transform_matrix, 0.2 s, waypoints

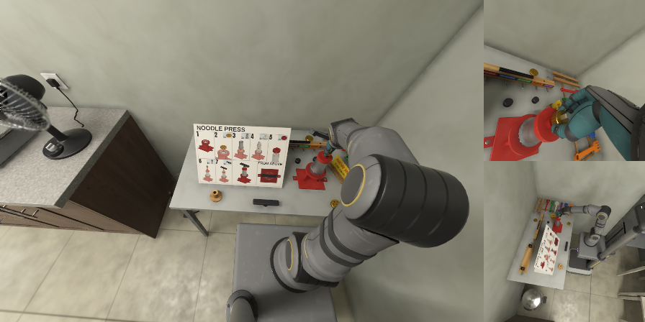R 448 -168 227, 0 2 -100, 72 -69 -1, 20, tips 12 23 104, 18 55 105, 4 56 105. Base. Head 3 54. Camera 13 161 737, 59 3 -81, 5 -100 0
matrix: 0.691 0.723 -0.003 0.448 0.723 -0.691 0.018 -0.168 0.011 -0.014 -1.000 0.227; gripper: 0.020; thumb: 0.012 0.023 0.104; index: 0.018 0.055 0.105; middle: 0.004 0.056 0.105
base: 0.000 0.000 0.000
head: 0.051 0.944

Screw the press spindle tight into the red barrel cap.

matrix: 0.994 -0.106 0.000 0.448 -0.106 -0.994 0.003 -0.170 -0.001 -0.003 -1.000 0.228; gripper: 0.005; thumb: 0.015 0.041 0.098; index: 0.017 0.041 0.100; middle: 0.004 0.047 0.102
head: 0.049 0.942
